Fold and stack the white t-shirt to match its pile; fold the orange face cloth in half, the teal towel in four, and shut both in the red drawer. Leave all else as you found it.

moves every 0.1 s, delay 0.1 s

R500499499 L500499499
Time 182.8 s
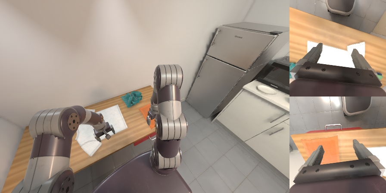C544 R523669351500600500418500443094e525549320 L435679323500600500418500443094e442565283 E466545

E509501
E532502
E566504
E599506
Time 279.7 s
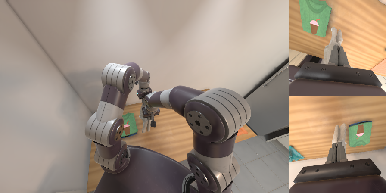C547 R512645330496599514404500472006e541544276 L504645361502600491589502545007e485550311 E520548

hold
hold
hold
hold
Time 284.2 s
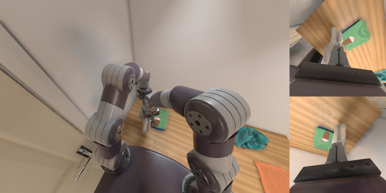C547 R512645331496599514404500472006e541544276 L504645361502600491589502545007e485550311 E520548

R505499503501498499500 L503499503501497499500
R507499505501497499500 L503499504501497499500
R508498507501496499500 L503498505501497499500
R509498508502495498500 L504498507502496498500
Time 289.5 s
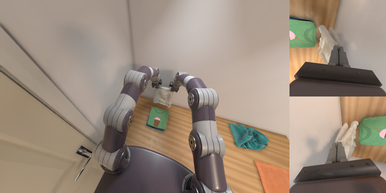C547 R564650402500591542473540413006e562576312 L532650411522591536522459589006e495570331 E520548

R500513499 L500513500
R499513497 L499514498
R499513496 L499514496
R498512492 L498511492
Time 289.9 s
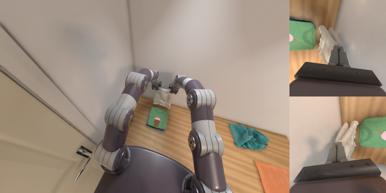C547 R564656402500591542473540413006e562578313 L532656411522591536522459589006e496573332 E520548

R497509489 L497509489
R496504486501499500500 L496505486
R496502484 L496502485
R496500484500500500500 L496500484
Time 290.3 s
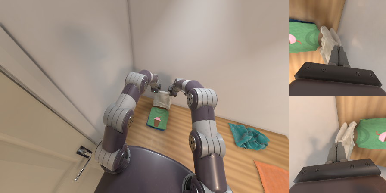C547 R562659396499590543473541413006e561574311 L531659406522590536522459589006e495570330 E520548

R496500484 L496500484
R496501484 L495500484
R496501484 L495500485
R496501484 L495501485
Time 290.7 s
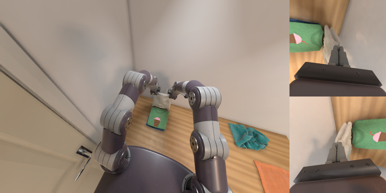C547 R561660391500590543473541413006e561569308 L529660400522590536522459589006e494567327 E520548

R496501484 L496502485
R496502485 L496503484
R496503485 L496503485501500500500
R496504485501500500500 L496504485
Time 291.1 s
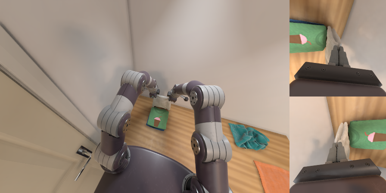C547 R559661385500591543473541413006e560566306 L528661394522590537522458588006e494564324 E520548

R496504485 L495505485
R496505485 L496504486
R496505486 L496505486
R496505486 L496505486501500500500
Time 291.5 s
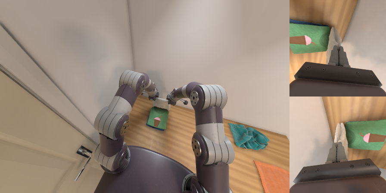C547 R557663380500590543473542413006e559563304 L526664389522590537522458588006e493563321 E520548

R496505486501499499500 L496505486
R496506486 L496506486
R496506486501500500500 L496506486501500499500
R497505488501500500500 L497506488
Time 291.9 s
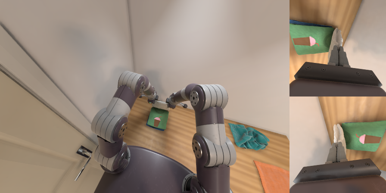C547 R556667374500589545473543414006e558562303 L524667383523589539522456587006e492563319 E520548

R498504491 L498504492
R498502495 L498502495
hold
R500499499
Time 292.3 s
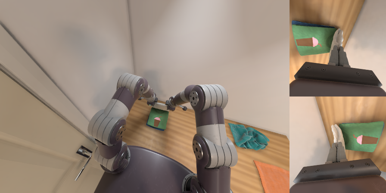C547 R555668372500589545474543414006e557562302 L524668381523589539522456587006e492564317 E520548

hold
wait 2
L500499499501499500500
hold
hold
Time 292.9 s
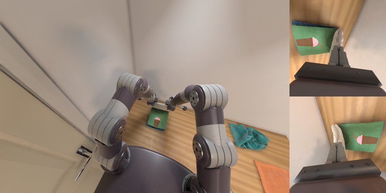C547 R555668372500589545474543414006e557562302 L524668381523589540521456587006e492563317 E520548

hold
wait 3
Re499501501 Le499504497
Re499501501 Le497508493
Re499501501 Le495511491
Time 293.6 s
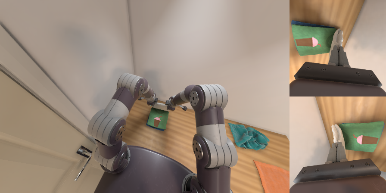C547 R555667372500589545474543414006e557562302 L524668381523589540521456587006e491565316 E520548

Re500500501 Le495513490
Re501500501 Le495514489
Re499501501 L501499499e494516488
R500500498501500500500e500500500 L500500498e495515489
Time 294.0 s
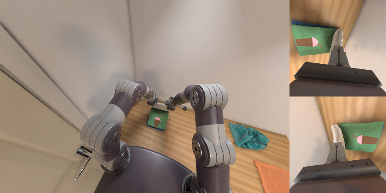C547 R555668372500589545474543414006e557562303 L524668381523589540521456587006e489570311 E520548

R499502495502500499500 L499502495501500500500
R498505491 L498505491502500500500
R496508488503501499500 L497508488502500499500
R496510485504501499500 L496509486503500499500
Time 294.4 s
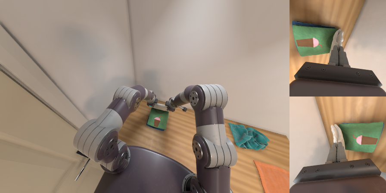C547 R555669370500589546474544414006e557563301 L524670379523588541521454586006e488573308 E520548

R495514481504501499500 L496509485504499499500
R496517478503501499500 L496510485503499499500
R497516481502500499500 L496512486502500499500
R497516484502500499500 L497513487502500500500
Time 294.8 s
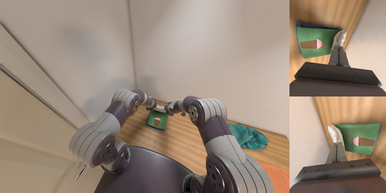C547 R553674365502586551473550418006e556573290 L522675373524586545520450584006e487575304 E520548

R497515486 L497513488502500500500
R497514487501500500500 L497512488
R497512488501500500500 L496510489502500500500
R497510488502500499500 L496509490502499500500
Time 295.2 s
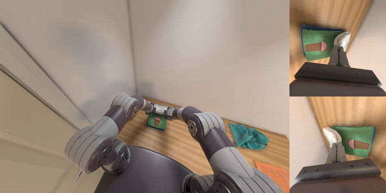C547 R552680360503585553473552419006e556580282 L521680369524585547520448583006e487578301 E520548

R497510489 L497509490502500499500
R497512489501500499500 L497512489501500499500
R498513488501500499500e499505498 L497512489502500499500e504501505
R498513487502500499500e497502501 L496513488502500499500e505501507
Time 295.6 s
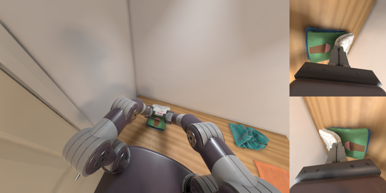C547 R551685356504583555474554420006e555585279 L519685364525583549519446582006e487580302 E520548

R497513487503500500500e497502501 L497512488503500499500e506501508
R496513488503500500500e496504503 L497513488503500499500e506505507
R496513488503500499500e496505504 L496513488503500499500e505506507
R496513488503500499500e496505504 L496513488502500499500e506507507
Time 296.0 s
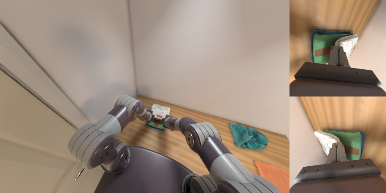C547 R550691352504581558474557422006e554587280 L518691360526581552519443580006e490581305 E520548

R497513487e495506504 L496513488502500499500e508507509
R497513487501500500500e496506504 L496513487e508507509
R497512488e496505504 L497511488e508507508
R497509490e496505504 L497510490e506506506
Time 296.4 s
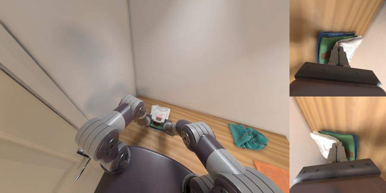C547 R548698347505580560474559423006e552590282 L517698355527580554518441579006e493585308 E520548

R498506492 L497506493e504505504
hold
hold
L500499499
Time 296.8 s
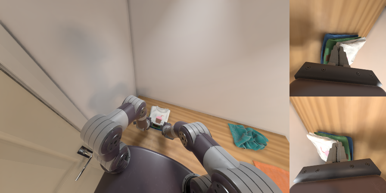C547 R548701344505580560474559423006e551591282 L516700353527580554518441579006e494587310 E520548

R500499499
hold
R500499498 L499500498
R499500496e498499502 L499500495
R498500494 L498500493
R498500493e499499499 L497500493e504499503
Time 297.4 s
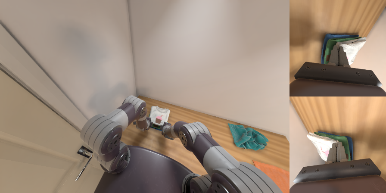C547 R547702343505580560474559423006e551592282 L516701352527580554518441579006e494587309 E520548

R499500493500500500505e499500497 L498500494500500501505e505499505
L499500496e504498505
R500499498500500500508 L500499498500500500507e502499503
R499498498 L500498499
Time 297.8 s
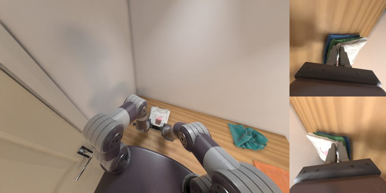C547 R547701342505580560474559423019e551591282 L515701351526580554519441579019e495587311 E520548

R499499498500500500507 L499499498500499500507
hold
R500499497 L499499497500500500500
R499498494499500500500 L499498494499501500500
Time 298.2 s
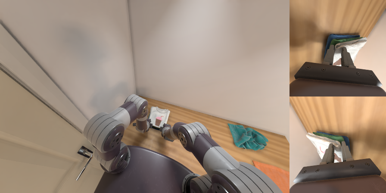C547 R547701341505580560474559423026e550591282 L515701350526580554518441579026e495587311 E520548

R497497490 L497498490
R496497487498500500500 L496497487498500501500
R497495485497500501500 L495495486497500501500
R499492487496500501500 L495491488496500501500
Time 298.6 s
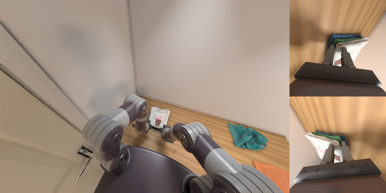C547 R546701337505582558474557422026e550588280 L514701346526582551519444580026e495584309 E520548

R501489490496499501500 L494489491496500501500
R503488492495499502500 L494487495495500502500
R504486494494500502500 L494487498494500502500
R504486496494500502500 L495486498494500502500
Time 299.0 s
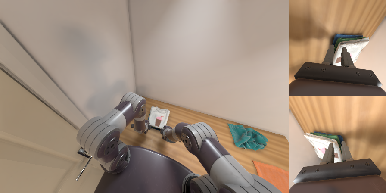C547 R547696333502585552474551418026e552582277 L512696343524586546520450584026e492577308 E520548

R503487496495500501500 L495487499495501501500
R503489497496500501500 L496489499496501501500
R502493497497500501500 L496493499497500501500
R501496498 L498496499
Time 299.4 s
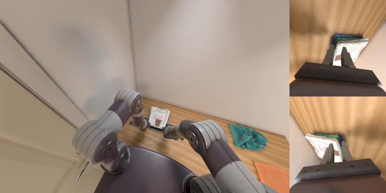C547 R548691332501589546473545415026e554577277 L510691343523589540521456587026e490572307 E520548

hold
hold
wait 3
R500500500
hold
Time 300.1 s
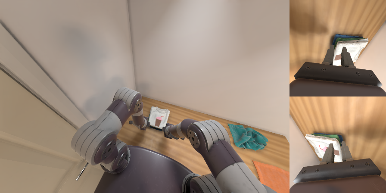C547 R548691332500589546473544414026e554577277 L509691343523589539521456587026e489572307 E520548

hold
hold
B500498500
B499493500
L501499499 B498488500
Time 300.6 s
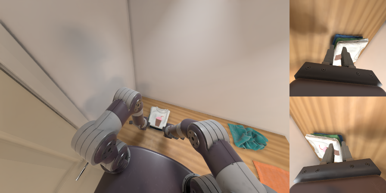C547 R548691332501589546473544414026e555577276 L510691343523589539521456587026e490572306 E520548

B497482500
B496476499
B494470499
B494465499
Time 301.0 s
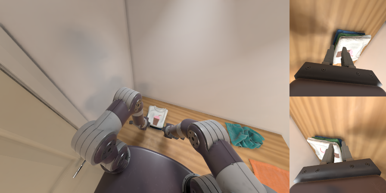C547 R548691332501589545473544414026e554577276 L510691342523589539521456588026e490572306 E520548

B493460500
B492456500
B491451499
B491446499
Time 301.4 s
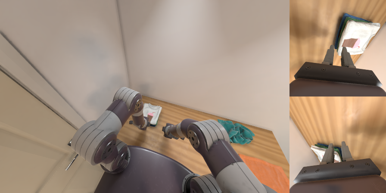C547 R548691332501589546473544414026e554577276 L510691343523589539521456588026e490572306 E520548

R501499499 B490442499
B489439499
B489436499
B489433499
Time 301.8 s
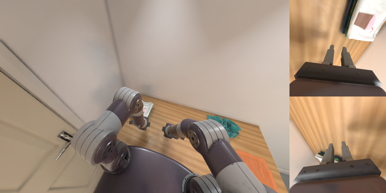C547 R548691332501589546473544414026e557577275 L509691343523589539521456587026e493572305 E520548

B488431498
B487429498
B487427499
B487425499
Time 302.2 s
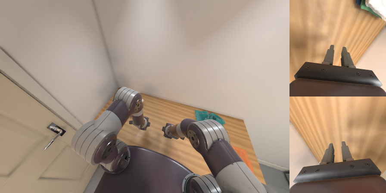C547 R548691332501589546473544414026e557577275 L509691343523589539521456587026e493572305 E520548

B487425499
B487425499
B487425499
B487425498
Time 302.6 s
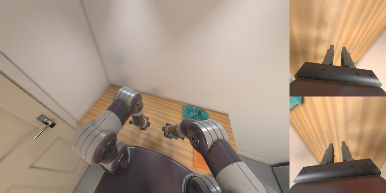C547 R548691332500589546473544414026e554577277 L509691343523589539521456587026e489572307 E520548

B487427498
B487428499
B488430499
B489432499
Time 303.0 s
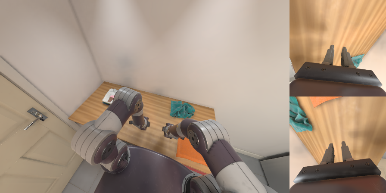C547 R548691332500589546473544414026e553577277 L509691343523589539521456587026e489572307 E520548

B489436499
B489439499
B490442499
B490446499
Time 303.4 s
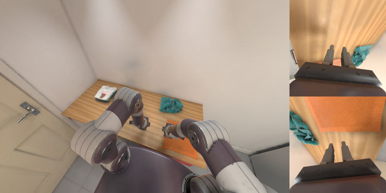C547 R548691332500589546473544414026e556577276 L509691343522589539521456587026e492572305 E520548

B491450499
B492455499
B493459499
B494464499
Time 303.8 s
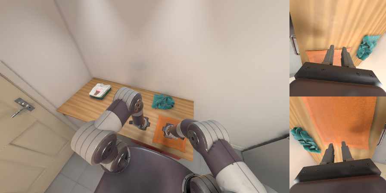C547 R548691332500589546473544414026e555577276 L509691343522589539521456587026e491572306 E520548

B495470500
B496476500
B497481500
B498486499
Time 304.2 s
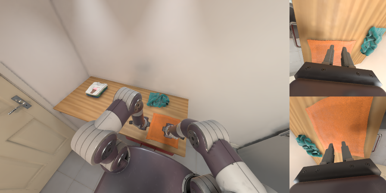C547 R548691332500589546473544414026e554577277 L509691343522589539521456587026e490572307 E520548

B498492500
hold
hold
hold
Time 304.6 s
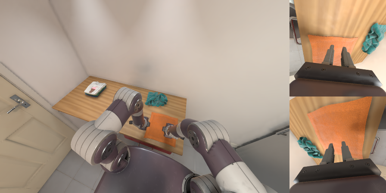C547 R548691332500589546473544414026e553577277 L509691343522589539521456587026e489572307 E520548

hold
hold
hold
E495501
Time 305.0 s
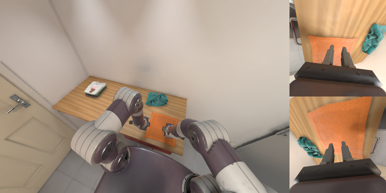C547 R548691332500589546473544414026e554577277 L509691343523589539521456587026e489572307 E520548

E475505
E447511
E426515
E426515
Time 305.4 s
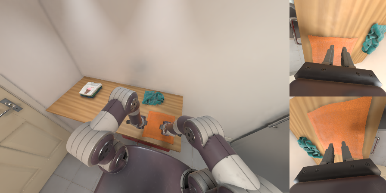C549 R535690337495589545483544412026e547576283 L495690342518589541510456589026e480571304 E513549

E448510
hold
hold
hold
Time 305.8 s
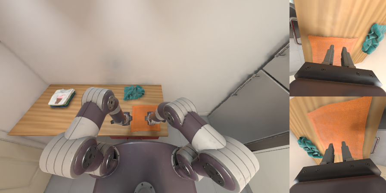C551 R511690341485589543503544410026e535575291 L471689338508589544491456590026e464570297 E500552

hold
hold
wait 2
R500499501
R501497507502501499500
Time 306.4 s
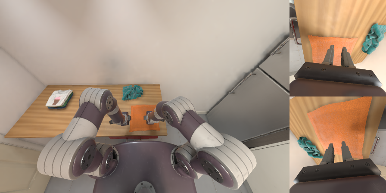C551 R510689341485589543504544410026e534575291 L470689338508589544490456589026e464570297 E500552

R502494515503501498500
R504492523504502497500e499498509
R506491530506503496500e499500510
R510490535507504495500e497501513
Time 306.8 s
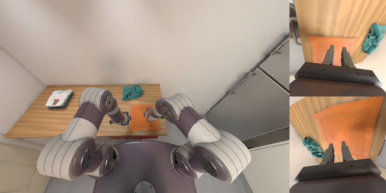C551 R512686350490587548503549413026e533575295 L470689338508589544490456589026e464570297 E500552

R514488540507505493500e497500518
R519489542505506491500e496500522 Le500500501
R524490542504506488500
R528493539502507487500e497504525
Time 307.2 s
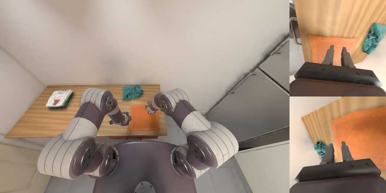C551 R521683370507583555503555417026e532576304 L470690338508589544490456589026e464571297 E500552

R532497535498508487500e500507525 Le500500497
R533500528494508488500
R531505521490508489500e502510528
R528510515487507491500e501510513 Le500500503
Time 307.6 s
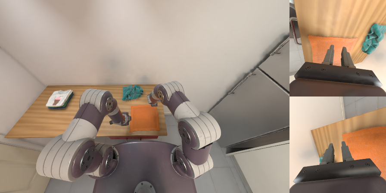C551 R534684381527586544502545411026e532578316 L470690337508589544490456589026e464571296 E500552

R522513509485505495500
R514516504483504499500
R507519501482502503500
R500518500483500507500
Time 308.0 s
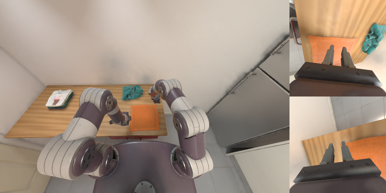C551 R539690383530593522498524403026e534585326 L470689337508589544490456589026e464570297 E500552

R494517500486498511500
R490515500488497512500
R489512501491496513500
R488509503493496513500
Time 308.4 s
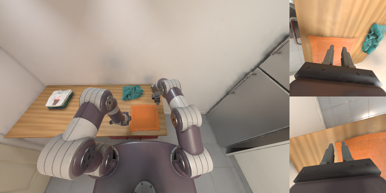C551 R535698384511599504500504400026e537592332 L470690337508589544490456589026e464570297 E500552

R489506503495497511500
R490504502497497509500
R493502501499498506500
R497500501
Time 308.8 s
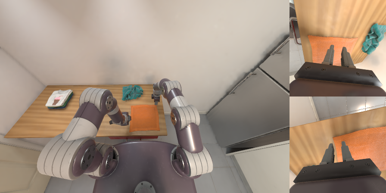C551 R531700385501600500503500400026e539595334 L470690337508589544490456589026e464570296 E500552

hold
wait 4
R501499498
hold
hold
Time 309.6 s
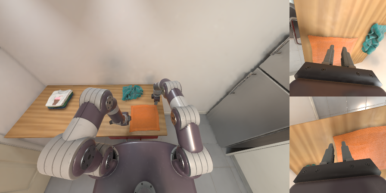C551 R531700385500600500503500400026e540595334 L470690337508589544490456589026e464570297 E500552

hold
L500499500
L500499503499500500500
L501500509498500501500
Re500501499 L501501517496500502500e502501515
Re500502499 L502501524495500502500e503501522
